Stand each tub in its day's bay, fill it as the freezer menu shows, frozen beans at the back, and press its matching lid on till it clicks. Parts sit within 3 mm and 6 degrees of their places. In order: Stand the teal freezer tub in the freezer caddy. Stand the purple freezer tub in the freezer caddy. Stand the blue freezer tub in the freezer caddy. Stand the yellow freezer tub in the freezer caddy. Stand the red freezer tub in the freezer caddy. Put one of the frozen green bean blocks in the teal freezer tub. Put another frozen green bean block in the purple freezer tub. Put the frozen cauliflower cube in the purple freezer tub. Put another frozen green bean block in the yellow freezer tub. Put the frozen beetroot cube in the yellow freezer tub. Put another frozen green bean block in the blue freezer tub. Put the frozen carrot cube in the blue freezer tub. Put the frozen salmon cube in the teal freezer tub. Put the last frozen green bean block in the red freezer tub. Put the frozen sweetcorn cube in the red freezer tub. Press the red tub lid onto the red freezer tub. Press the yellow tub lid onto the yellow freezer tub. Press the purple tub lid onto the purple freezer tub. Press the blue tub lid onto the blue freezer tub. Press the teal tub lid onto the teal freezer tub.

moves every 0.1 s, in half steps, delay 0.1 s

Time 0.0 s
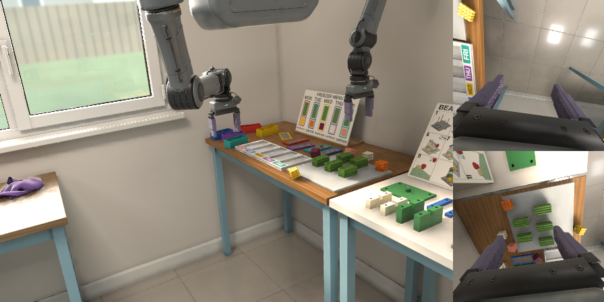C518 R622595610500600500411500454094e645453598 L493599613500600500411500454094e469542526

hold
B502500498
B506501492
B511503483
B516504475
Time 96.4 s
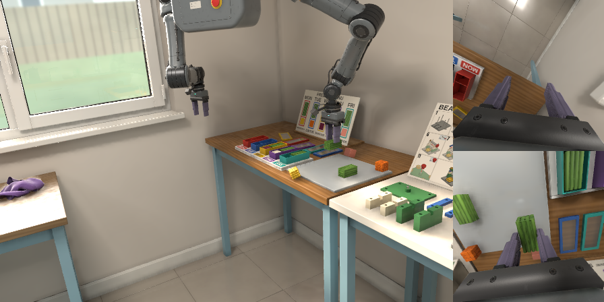C518 R604626647500600500453500589034e621506589 L458607747500600500426500568066e447543657

R416500592e472558570
R416500592e468556578
R416500592e460554580
R416500590500502500500e452552582
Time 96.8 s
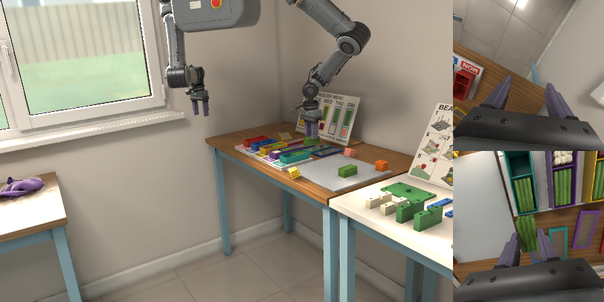C518 R583627670500600500454500589034e612522609 L458607747500600500426500568066e447543657

R416500592e446546584
R416500592e442540588
R416498592e438534590
R416500588e434526588
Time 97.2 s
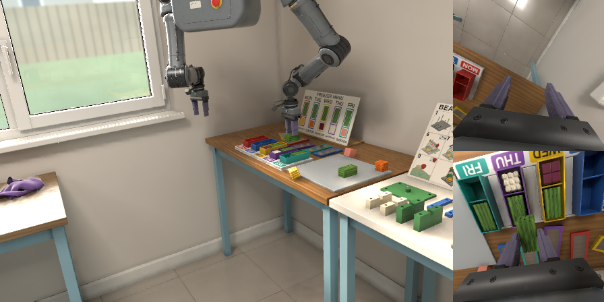C518 R564627691500600500454500589034e599532628 L458607747500600500426500568066e447543657

R418500588e430516588
R422502584e430508584
R430506576e434502576
R446512558
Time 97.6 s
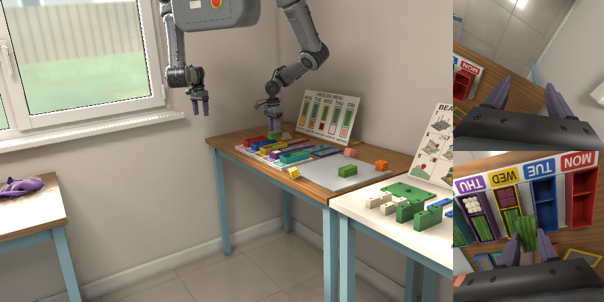C518 R548627707500600500454500589034e588534642 L458607747500600500426500568066e447543657

R464514538
R484510518
R496502506
hold
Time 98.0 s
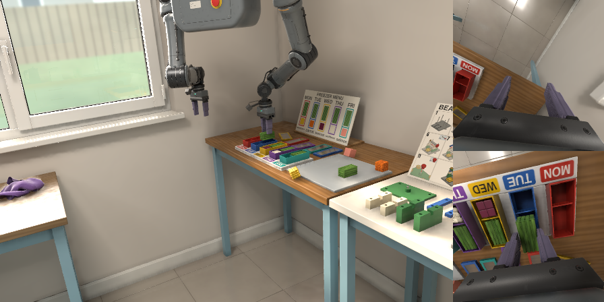C518 R542630714500600500454500589034e578533652 L458607747500600500426500568066e447543657

hold
R502516500
R502532500
R500538500
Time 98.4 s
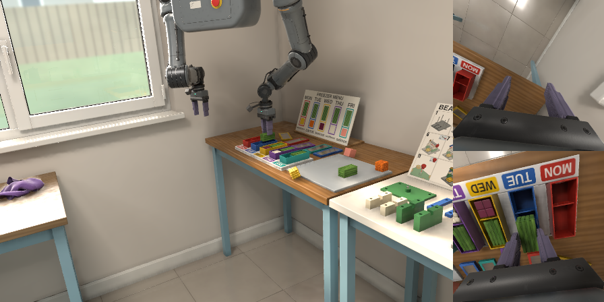C518 R542632714500600500454500589034e578533652 L458607747500600500426500568066e447543657

R500538502
R502530500
R500516500500500500513
R500506500
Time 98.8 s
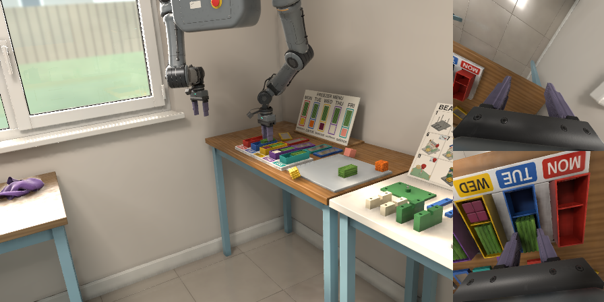C518 R542639715500600500454500589034e575533654 L458607747500600500426500568066e447543657

R500502500
hold
hold
hold
R510482490
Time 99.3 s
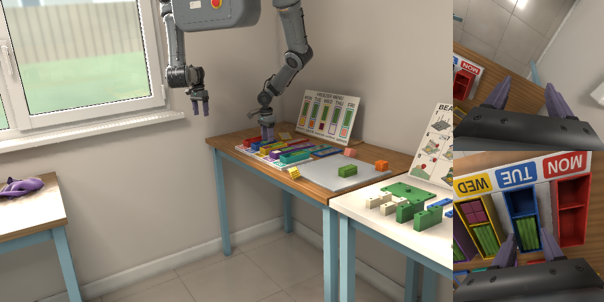C518 R542640715500600500454500589047e574533654 L458607747500600500426500568066e447543657

R524464474e546502470
R552464446e570502444
R576474424500498500507e584500420
R588486408e584492410
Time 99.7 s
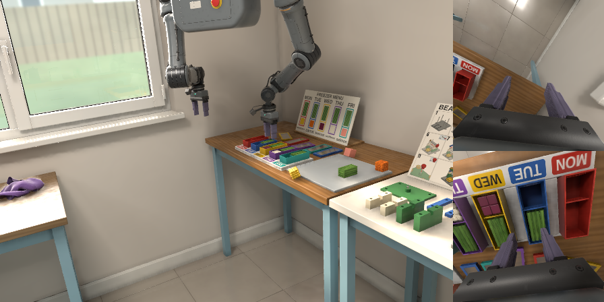C518 R548634709500600500454500589047e583534647 L458606747500600500426500568066e447543657

R588496406e578484410
R588500408500498502500e572476412
R588502406e566470414
R590500406498498500500e560462416
